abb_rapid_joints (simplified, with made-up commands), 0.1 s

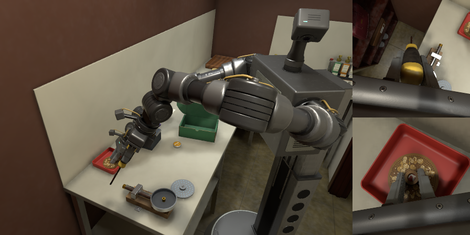R joints 75 11 -118 42 -25 -8 -60, 780 -188 24, 59 10 -80, 17 -99 0, 25. L joints 120 25 -116 93 -63 2 139, 659 194 369, 46 -5 -89, -31 -94 -11, 29. Torso joints 801. Base. Camera 591 825 908, -11 -84 -53, -99 12 3
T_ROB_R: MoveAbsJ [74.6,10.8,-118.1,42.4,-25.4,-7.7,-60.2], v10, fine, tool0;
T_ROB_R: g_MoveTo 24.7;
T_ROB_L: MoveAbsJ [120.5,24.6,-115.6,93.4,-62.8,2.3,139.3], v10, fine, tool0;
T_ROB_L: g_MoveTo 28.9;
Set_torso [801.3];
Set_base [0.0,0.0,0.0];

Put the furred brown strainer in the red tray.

T_ROB_R: MoveAbsJ [74.6,10.8,-118.1,42.5,-25.4,-7.7,-60.2], v10, fine, tool0;
T_ROB_R: g_MoveTo 41.7;
T_ROB_L: MoveAbsJ [120.5,24.6,-115.5,93.5,-62.8,2.3,139.4], v10, fine, tool0;
T_ROB_L: g_MoveTo 0.2;
